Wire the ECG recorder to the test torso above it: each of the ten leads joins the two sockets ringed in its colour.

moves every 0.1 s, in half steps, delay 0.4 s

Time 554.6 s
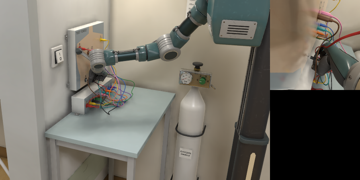C521 R452634620464590523537491592000t516536606i519556609m507545563r490543556l478542551e542579590

R484494498t506528478i507472475m500500499r500500499
R483492500
R482492501
R479492501
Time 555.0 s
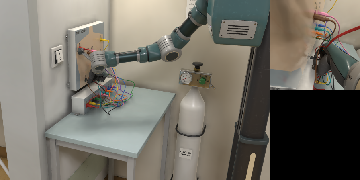C521 R452634620459587526539491592000t515537606i518556609m507545563r490543556l478542551e542580590

R477494503
R476494501
R476494501
hold
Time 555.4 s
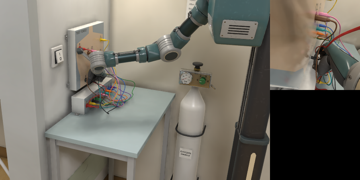C521 R450634620458587526540491591000t514538606i518557610m507545562r490543556l478542551e541579589

hold
hold
R496496499e501496510
R504496496500500500500t510525481i507471477
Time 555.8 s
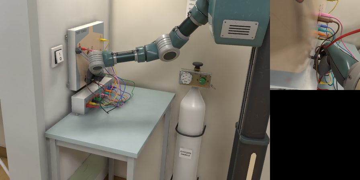C521 R449634620458587527540491591000t512539605i518558609m507545562r490543556l478542551e539579588

R507496496t508518487i505477483m500499503r500499502l500499501
Rt506504498i502493494m500498507r500499504l501499502
R501496496500498500500t504492502i499505498m499500508r500497507l501498507
Rt504490502i499507498m499500509r500498507
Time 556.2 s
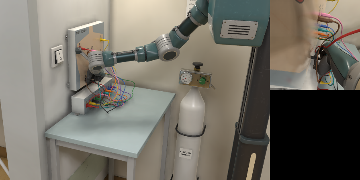C521 R449634621458587527540491591000t512539605i518558609m507545562r490543556l478542551e539579589

Rt502490502i498508499r500499505
Rt500496499i499504500m500500502l500500502
Rt500500499i500501500m500500501r500500502
R506498497l500499501
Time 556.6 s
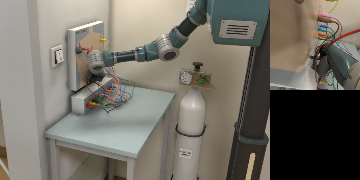C521 R449633620458587526539491591002t517535606i518560607m506544570r490540562l479540556e540579590

R510496496i500499501
R517492492
R527486488i500499500
R536484485
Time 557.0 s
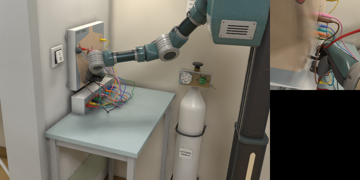C521 R449634620458587526539491592011t518529606i518566607m506544574r490540566l479540559e540579590

R544488482
R550492479
R563494472500498500500e552510522
R578490465500496500500t499497500i499503500e566508528
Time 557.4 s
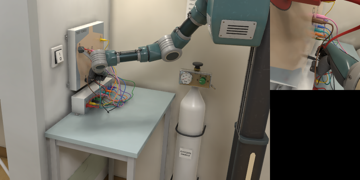C521 R453632619458587526539491592010t518529606i518565608m506544574r490540566l479539560e543580591

R591486456500494500500t499491501i499508500e576506529
R595478449499490499500t497487501i498513500e580502528
R591472442497484500500t497484509i498516509e579496529
R587468437496480499500t498485514i498517517e573490529
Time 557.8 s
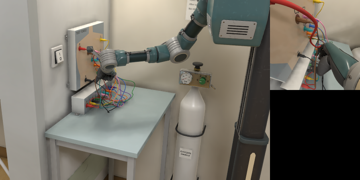C521 R464630614458587526538491592010t518529606i518565608m506544574r490540566l479539560e553582595

R581462434496478499500t501488514e566484530
R576458431496474499500t500493508e559480529
R564458434496474499500t500498503e548478526
R553462443494476497500
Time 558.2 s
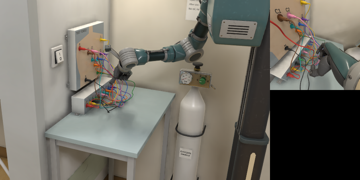C521 R482625603456587521530492595034t515513613i515582614m506544575r490540566l479539560e569582601

R539470454496480499500
R530476462496484499500t500499500
R520482475497488500500
R511488483497492500500
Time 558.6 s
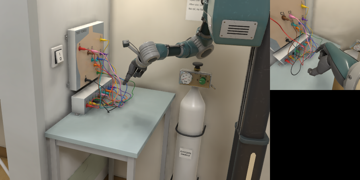C521 R497617590454588510513495599047t515504624i514590625m506544575r490540566l479539560e581579606

R507494490500496500500
hold
hold
hold
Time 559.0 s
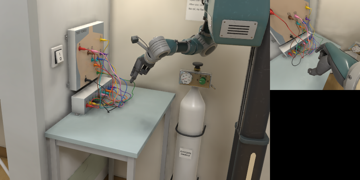C521 R502613583454589503502498600048t515504624i514590625m506544575r490540566l479539560e585576609

hold
hold
hold
hold
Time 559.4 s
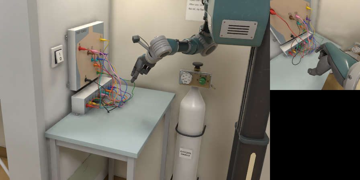C521 R503612582454589502501498600048t515504624i514590625m506544575r490540566l479539560e586576609

hold
hold
hold
hold
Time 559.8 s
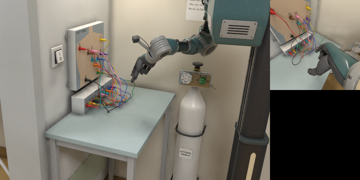C521 R503612582454589502501498600048t515504624i514590625m506544575r490540566l479539560e586576609

hold
hold
hold
hold
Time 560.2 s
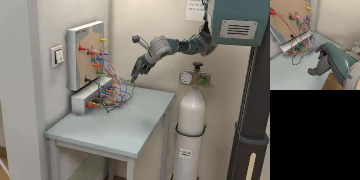C521 R503612582454589502501498600048t515504624i514590625m506544575r490540566l479539560e586576609

done
